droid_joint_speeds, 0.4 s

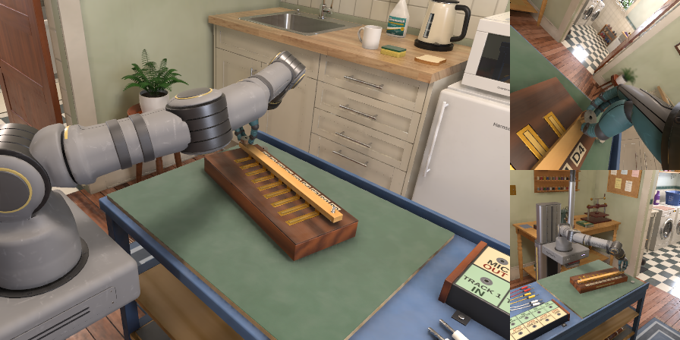R joints 30 80 81 55 -43 73 -68, 593 98 93, 0 -1 -100, 7 100 -1, 20, tips 13 22 104, 20 54 106, 6 55 105. Torso joints 567. Base. Camera -71 -576 540, 63 60 -49, 71 -70 5

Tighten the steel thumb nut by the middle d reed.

[0.05, -1.11, -0.89, 1.15, -0.41, -1.48, 2.78, 0.95, 0.001, 0.006, -0.002, 0.000, -0.004, -0.001, -0.002, -0.008, -0.002, 0.002, 0.000, 0.000, 0.000]
